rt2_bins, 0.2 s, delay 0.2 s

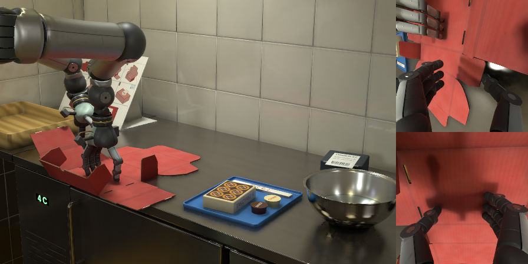R 534 -22 21, -1 -1 -100, -1 100 -1, 81, tips 0 -50 145, 23 49 146, 0 48 146, -23 48 146. L 637 147 45, -19 -60 -78, -7 80 -60, 72, tips 0 46 145, 23 -44 147, 0 -44 147, -23 -44 147. Base. Camera -558 -1325 632, 73 63 -28, 65 -76 0

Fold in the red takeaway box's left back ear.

0 128 128 127 129 128 127 90 128 128 128 128 128 128 128 128 128 128 128 128 128 128 128 128 128 128 110 128 128 128 128 128 128 128 128 128 128 128 128 128 128 128
